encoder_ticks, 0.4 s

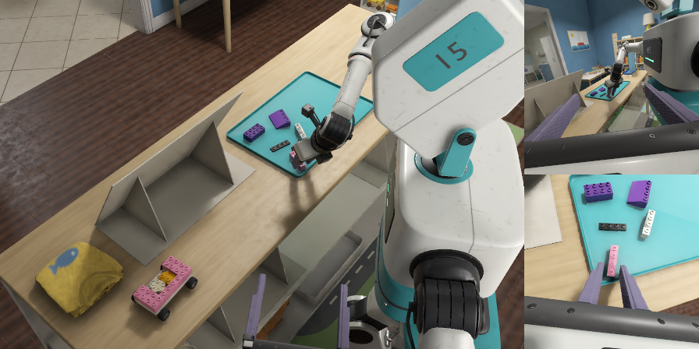R joints 101 66 -124 143 -130 92 133, 350 -343 34, 31 -39 -87, -78 -63 0, 31. L joints -8 45 39 123 -38 90 -48, 281 225 303, 5 -100 -7, -100 -5 0, 128. Torso joints 337. Base. Camera 257 709 1099, 13 -67 -73, -98 -20 0
3195,2794,634,3670,571,3090,3556,31,1959,2559,2492,3449,1613,3070,1500,128,337,0,0,2048

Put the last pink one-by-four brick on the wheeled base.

3205,2795,641,3669,585,3094,3548,0,1959,2559,2492,3449,1613,3070,1500,128,337,0,0,2048
